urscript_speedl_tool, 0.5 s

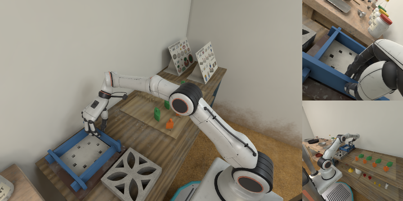R -276 633 512, -3 99 -11, -61 -10 -79, 8, tips 20 51 176, 33 80 179, 8 81 177, -15 61 79, -31 60 72. Base. Camera 736, 0 63 78, 100 -1 0

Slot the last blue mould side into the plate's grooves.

speedl(in_tool([-0.001, -0.003, 0.020, 0.00, 0.00, 0.00]), a=5)
rq_move(255)
set_thumb([0.000, 0.000, 0.000])
set_index([0.000, 0.000, 0.000])
set_middle([0.000, 0.000, 0.000])
set_ring([0.000, 0.000, 0.000])
set_little([0.000, 0.000, 0.000])
set_base([0.000, 0.000, 0.000])
